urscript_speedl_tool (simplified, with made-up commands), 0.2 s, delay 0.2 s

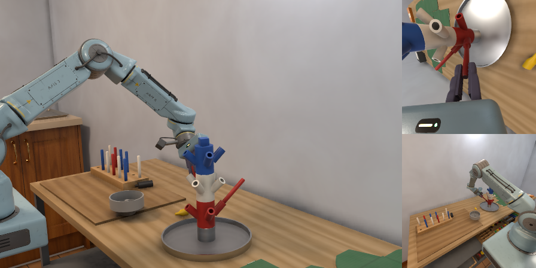R -32 354 1225, 19 71 -68, -65 61 45, 10. Base. Camera 521, 0 20 98, 100 3 0

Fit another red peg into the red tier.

speedl(in_tool([0.005, -0.005, 0.056, 0.00, 0.00, 0.00]), a=5)
rq_move(255)
set_base([0.000, 0.000, 0.00])
